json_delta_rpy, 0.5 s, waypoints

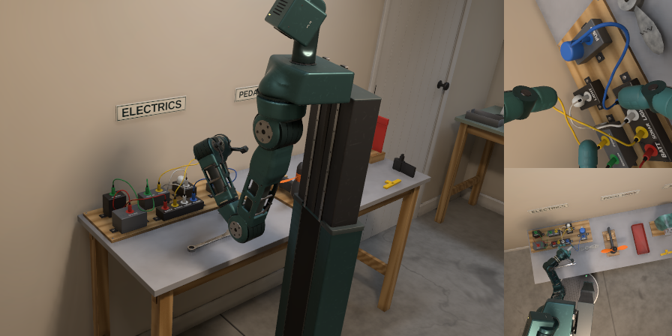R 76 -436 1033, -25 -63 -73, 68 43 -60, 60, tips 0 -38 144, 33 19 144, -33 19 145. Base. Camera 687 1133 1773, -39 -82 -41, -91 39 9

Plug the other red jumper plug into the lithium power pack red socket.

{"arm": {"position": {"x": -69.1, "y": 1.4, "z": -10.0}, "rotation": {"roll": 0.4, "pitch": 6.2, "yaw": -7.0}, "grip": 0.41, "thumb": {"thumb_x": 0.0, "thumb_y": 0.8, "thumb_z": -0.3}, "index": {"index_x": 0.0, "index_y": 0.5, "index_z": 0.1}, "middle": {"middle_x": 0.0, "middle_y": 0.5, "middle_z": 0.1}}}
